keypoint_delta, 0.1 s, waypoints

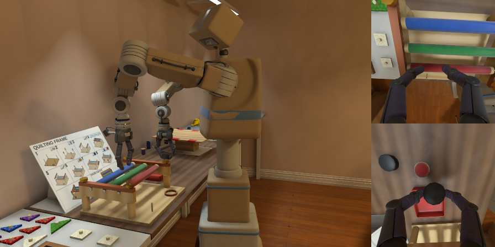R -120 456 1550, 0 100 0, 88 0 -48, 36, tips 0 -24 144, 0 29 146. L -247 365 1140, 0 100 0, 29 0 96, 36, tips 0 27 146, 0 -26 147. Base. Camera 548, -1 18 98, 100 3 0

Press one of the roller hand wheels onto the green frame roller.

R500500500512499493486499507t500540477i500440455 L501500499499499506497500498t500500500i500500500 B503507485
